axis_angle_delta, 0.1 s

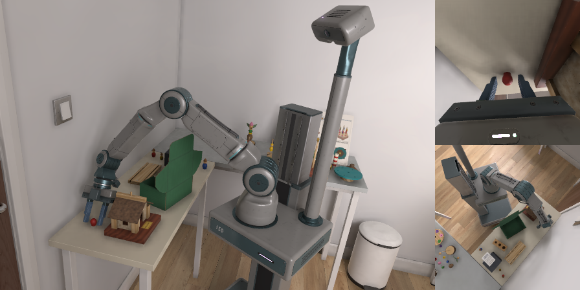R 455 -429 20, 45 24 -86, -46 89 0, 46. Base. Camera 953 546 758, -71 -60 -37, -67 74 9

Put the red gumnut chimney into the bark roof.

position: 0.0 0.0 0.0; rotation: 0.32 0.95 0.00 0.5; gripper: 0.6
base: 0.0 0.0 0.0
